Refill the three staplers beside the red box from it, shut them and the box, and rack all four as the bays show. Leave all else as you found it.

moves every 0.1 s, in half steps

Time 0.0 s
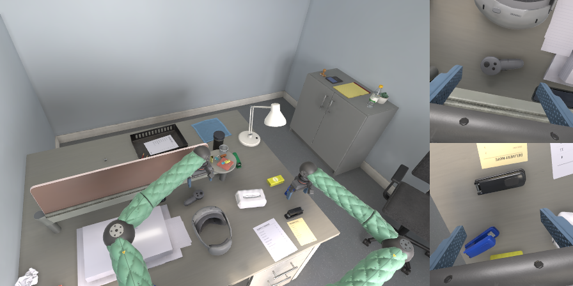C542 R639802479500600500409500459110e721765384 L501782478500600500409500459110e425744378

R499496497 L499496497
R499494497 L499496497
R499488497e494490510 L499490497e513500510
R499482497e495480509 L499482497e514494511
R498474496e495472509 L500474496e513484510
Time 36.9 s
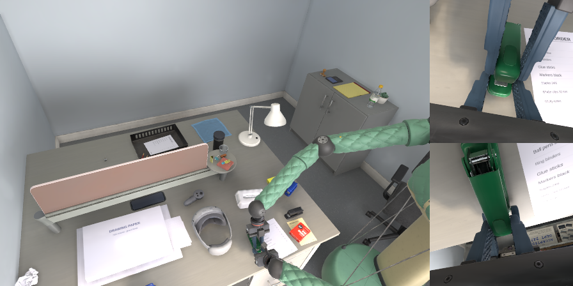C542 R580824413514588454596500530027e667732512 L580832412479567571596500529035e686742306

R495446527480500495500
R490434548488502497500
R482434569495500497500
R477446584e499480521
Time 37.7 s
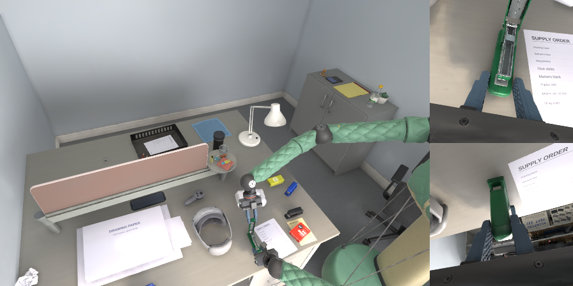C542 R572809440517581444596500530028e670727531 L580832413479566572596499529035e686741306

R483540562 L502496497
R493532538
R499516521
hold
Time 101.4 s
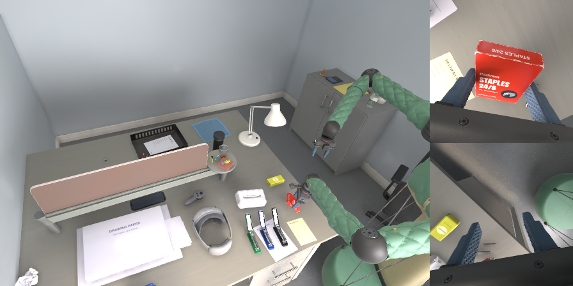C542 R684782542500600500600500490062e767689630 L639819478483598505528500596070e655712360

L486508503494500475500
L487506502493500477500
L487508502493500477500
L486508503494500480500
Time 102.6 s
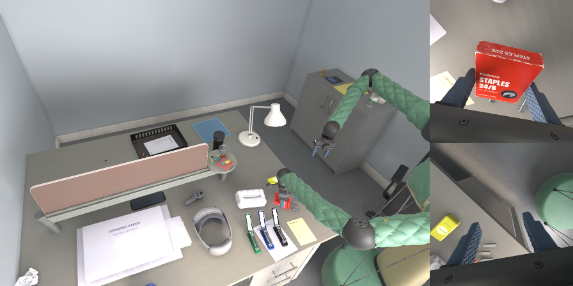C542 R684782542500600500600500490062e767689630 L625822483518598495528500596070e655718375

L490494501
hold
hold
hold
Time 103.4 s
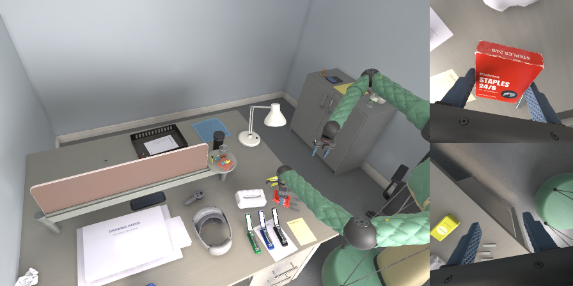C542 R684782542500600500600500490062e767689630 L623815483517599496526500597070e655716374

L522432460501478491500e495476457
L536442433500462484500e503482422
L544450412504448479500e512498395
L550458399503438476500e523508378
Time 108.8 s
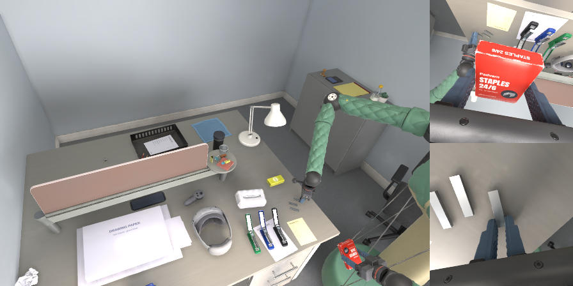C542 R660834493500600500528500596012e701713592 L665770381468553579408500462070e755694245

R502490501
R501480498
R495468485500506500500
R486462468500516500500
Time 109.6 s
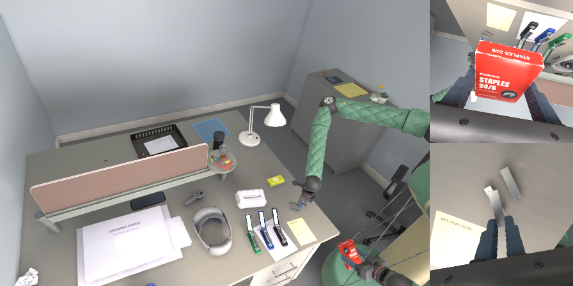C542 R649823472500600500558500581012e691713581 L665770380468553578408500462070e755694245

R453472404499546502500e443518416
R453470404499546502500
R451470403500548500500
R453472404500546500500
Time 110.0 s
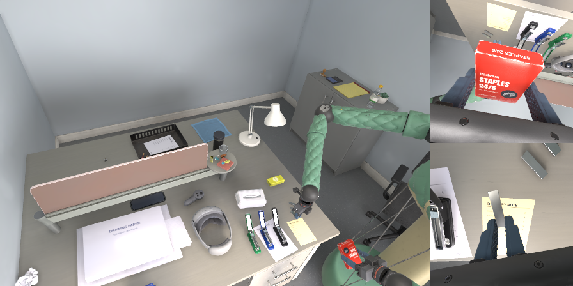C542 R640818454500600500580500560012e680716565 L665770381468553579408500462070e755694245

R454474406499544502500
R458476418499540502500e464512417
R470480437499530502500e472506434
R482486464499518502500
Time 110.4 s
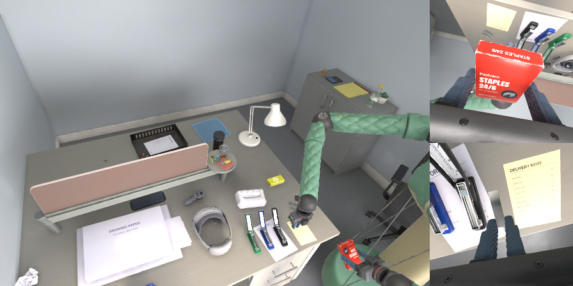C542 R630813435500600500594500534012e673718548 L665770380468553579408500462070e755694245

R494494487500508500500
hold
R502496501499500502500
hold
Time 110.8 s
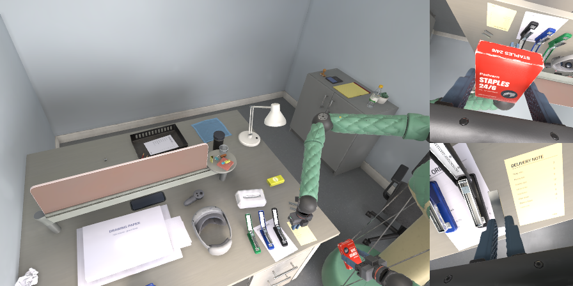C542 R629813433500600500595500530012e672719547 L665770381468553579408500462070e755694245

hold
R490504494491500504500
R473512486479500508500
R460522478465500511500
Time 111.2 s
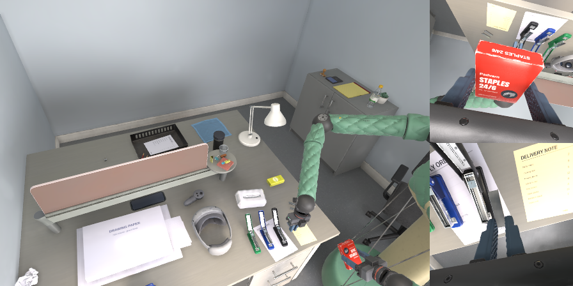C542 R625815431496599490595507530012e673721548 L665770380468553579408500462070e755694245

R453528474458498512500
R460528478465498511500
R475522487478500510500
R490518494
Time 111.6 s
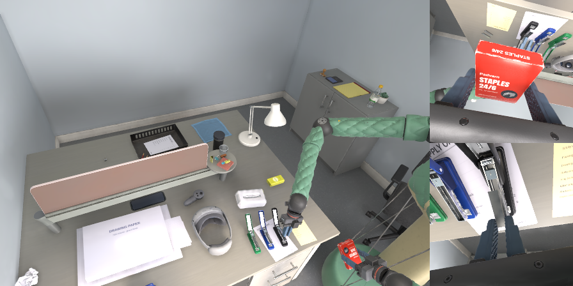C542 R618821427489594468594520527012e679731552 L665770381468553578408500462070e755694245

R501514498e498510487
R502508501
R502504504498500499500
R505502503500498496500
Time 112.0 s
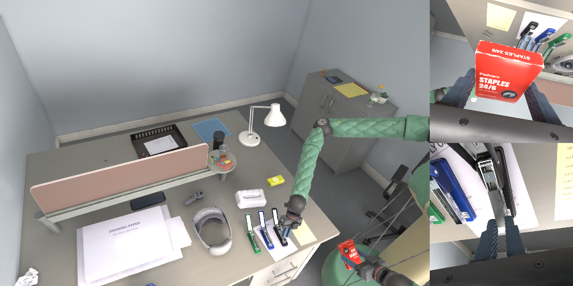C542 R618823426490594468594520527012e679732552 L665770380468553579408500462070e755694245

R507500504502498492500
R505498503505496489500
R503498502507496485500
R503498499507496485500
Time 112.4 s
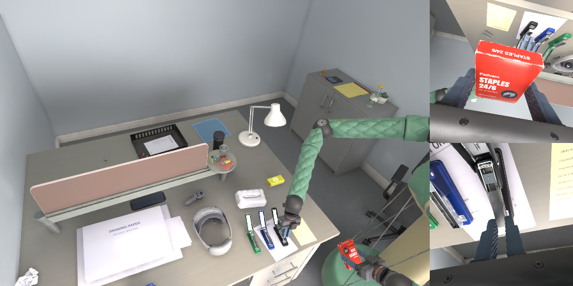C542 R618823427500596471595510531012e678732549 L665770381468553579408500462070e755694245

R503500499507496485500
R502500501508496491500
R502500501508498495500
R502500501508498498500
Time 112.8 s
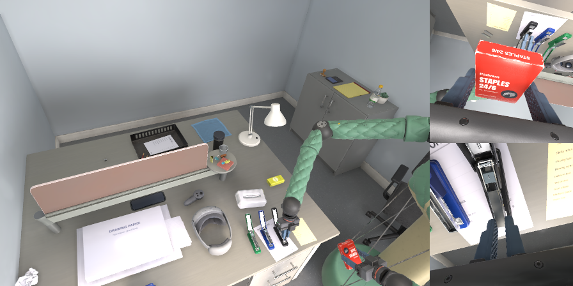C542 R618824427506597477594502533012e675731544 L665770380468553579408500462070e755694245

R502502501510498499500
R503502499511500502500
R503500499511500505500
R503500499513500506500
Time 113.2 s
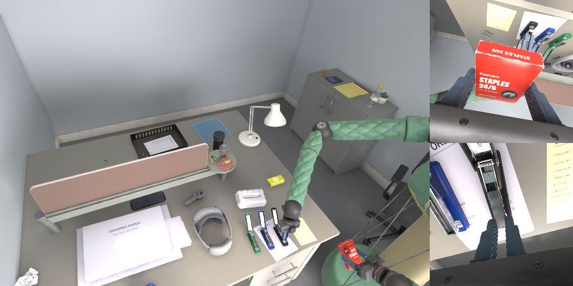C542 R618825426505599485594500533012e673729541 L665770380468553579408500462070e755694245

R502502501511500505500
R502502501510500503500
R502500501508500502507e490494475
hold
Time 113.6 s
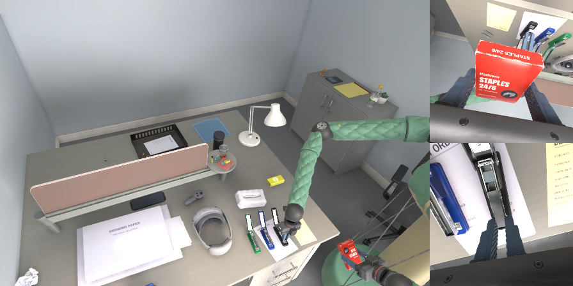C542 R618826426503600492594500533016e671727537 L665770380468553579408500462070e755694245

hold
hold
hold
hold
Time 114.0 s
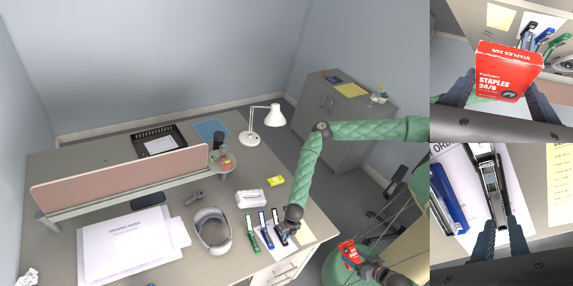C542 R618826426503600492594500533019e671727537 L665770381468553579408500462070e755694245

hold
hold
hold
hold
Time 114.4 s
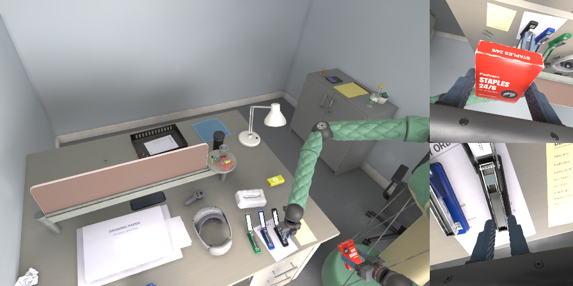C542 R618826426503600492594500533019e671727537 L665770380468553579408500462070e755694245

hold
hold
hold
hold
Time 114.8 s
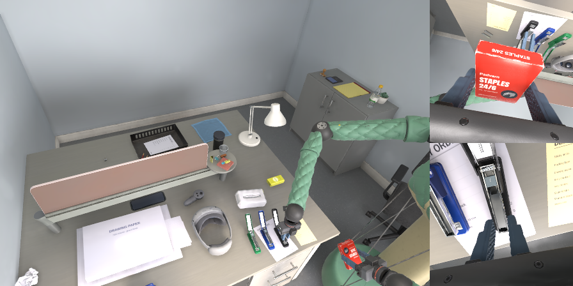C542 R618826426503600492594500533019e671727537 L665770380468553579408500462070e755694245

hold
hold
hold
hold
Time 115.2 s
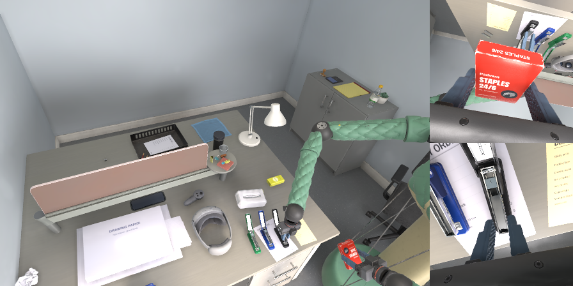C542 R618826426503600492594500533019e671727537 L665770380468553579408500462070e755694245

hold
hold
hold
hold
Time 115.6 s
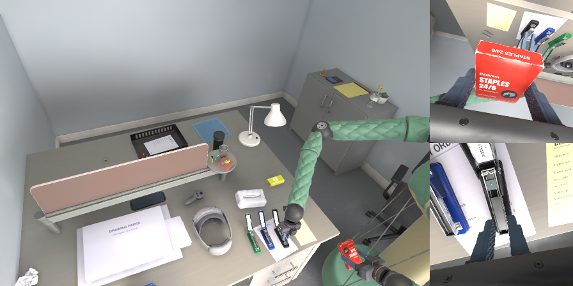C542 R618826426503600492594500533019e671727537 L665770380468553579408500462070e755694245

hold
hold
hold
hold
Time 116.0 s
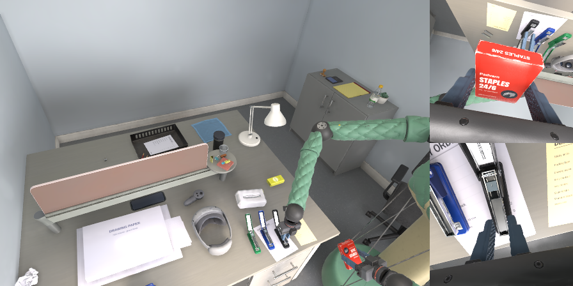C542 R618826426503600492594500533019e671727537 L665770380468553579408500462070e755694245

hold
hold
hold
hold
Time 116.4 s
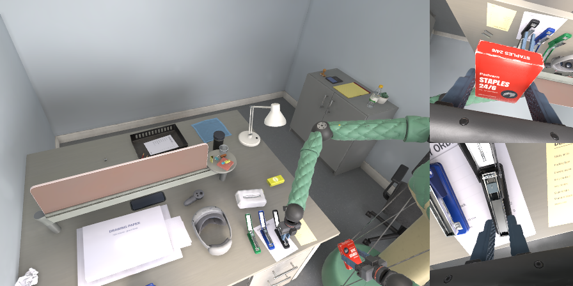C542 R618826426503600492594500533019e671727537 L665770380468553579408500462070e755694245

hold
hold
hold
hold
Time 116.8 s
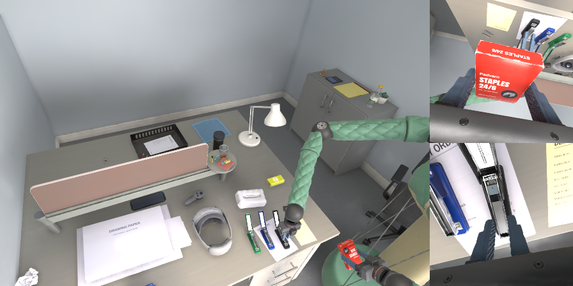C542 R618826426503600492594500533019e671727537 L665770380468553579408500462070e755694245

hold
hold
hold
hold
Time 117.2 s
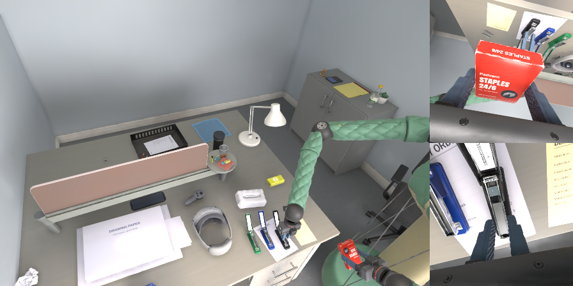C542 R618826426503600492594500533019e671727537 L665770380468553579408500462070e755694245

hold
hold
hold
hold
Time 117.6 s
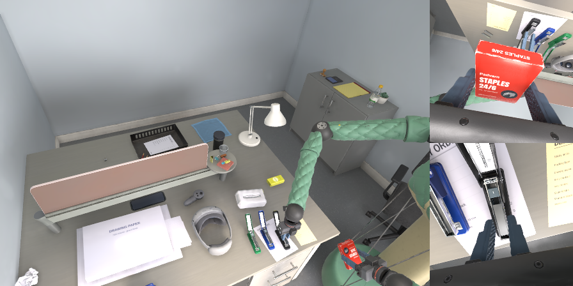C542 R618826426503600492594500533019e671727537 L665770380468553579408500462070e755694245

hold
hold
hold
hold
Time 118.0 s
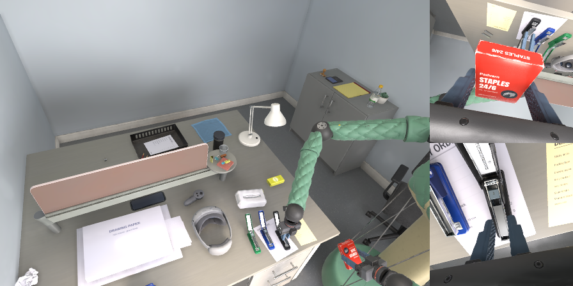C542 R618826426503600492594500533019e671727537 L665770380468553579408500462070e755694245

hold
hold
hold
hold
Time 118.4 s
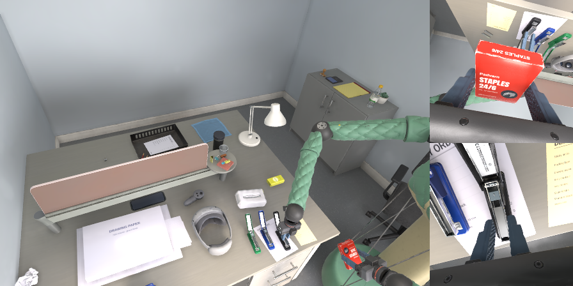C542 R618826426503600492594500533019e671727537 L665770380468553579408500462070e755694245

hold
hold
hold
hold
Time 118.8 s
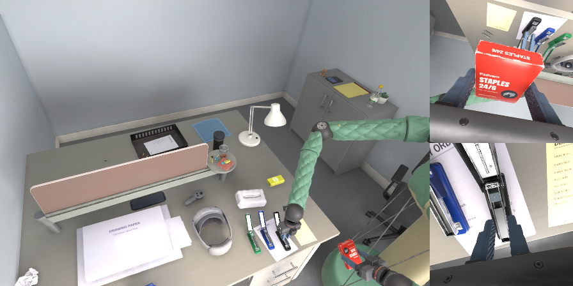C542 R618826426503600492594500533019e671727537 L665770380468553579408500462070e755694245

hold
hold
hold
hold
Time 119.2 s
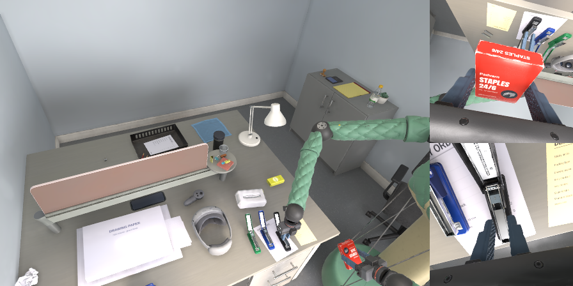C542 R618826426503600492594500533019e671727537 L665770380468553579408500462070e755694245

hold
hold
hold
hold
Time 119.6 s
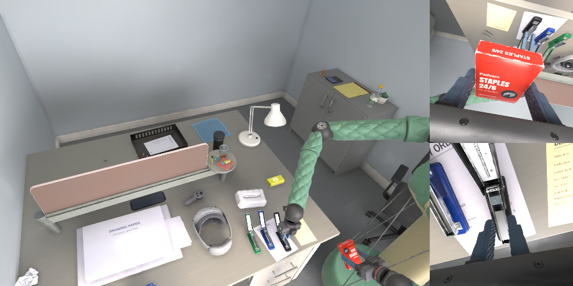C542 R618826426503600492594500533019e671727537 L665770380468553579408500462070e755694245

hold
hold
hold
hold
